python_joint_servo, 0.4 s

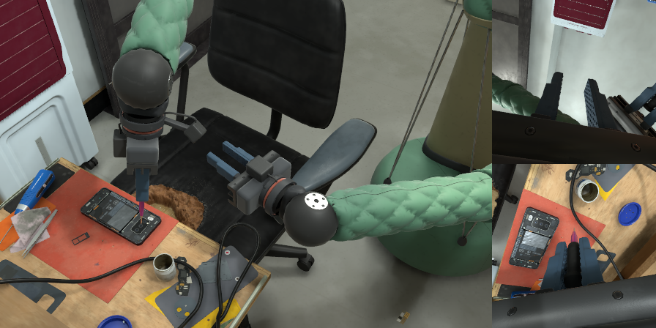R joints 89 49 -97 76 84 -68 77, 978 -447 172, 26 1 -97, 73 66 20, 15. L joints 49 -7 -45 59 114 -60 -79, 842 -376 179, -20 -98 0, 98 -20 0, 28. Torso joints 637. Camera 1323 -9 817, -56 -37 -74, -54 84 -1
right.servo_j([1.554, 0.860, -1.693, 1.318, 1.465, -1.191, 1.344])
right.gripper.move(0.015)
left.servo_j([0.863, -0.119, -0.784, 1.028, 1.983, -1.045, -1.382])
left.gripper.move(0.028)
torso.move(0.637)

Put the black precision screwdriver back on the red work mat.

right.servo_j([1.615, 0.976, -1.725, 1.416, 1.550, -1.323, 1.001])
right.gripper.move(0.000)
left.servo_j([0.867, -0.120, -0.784, 1.030, 1.983, -1.042, -1.376])
torso.move(0.633)
